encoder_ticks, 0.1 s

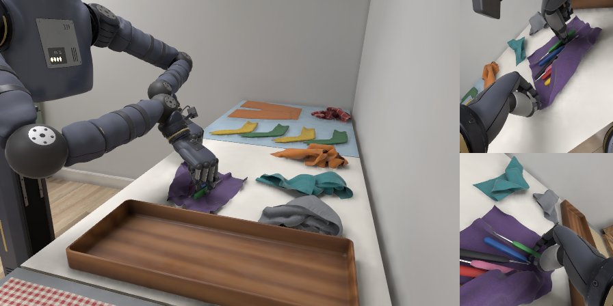R joints 49 18 -76 101 13 -94 85, 513 -16 22, 2 0 -100, 98 -21 2, 2, tips 15 35 124, 16 60 124, 7 45 63, -10 43 56, -22 42 51. L joints 51 55 -90 133 12 -71 80, 403 152 25, 4 -1 -100, -98 17 -4, 0, tips 11 -39 124, 17 -51 124, 7 -43 68, -10 -41 61, -21 -40 54. Torso joints 659. Base. Camera 781 -744 401, -25 91 -34, 96 28 4
2605,2248,1184,3199,2200,981,3012,2,15,35,124,16,60,124,7,45,63,-10,43,56,-22,42,51,2629,2678,1019,3561,2188,1235,2960,0,11,-39,124,17,-51,124,7,-43,68,-10,-41,61,-21,-40,54,659,0,0,2048

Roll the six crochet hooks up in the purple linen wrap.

2605,2248,1184,3198,2200,981,3012,1,15,35,123,16,59,124,7,45,63,-10,43,55,-21,42,51,2629,2678,1019,3561,2189,1235,2959,8,16,-30,125,15,-64,125,7,-43,74,-10,-41,66,-21,-39,59,659,0,0,2048
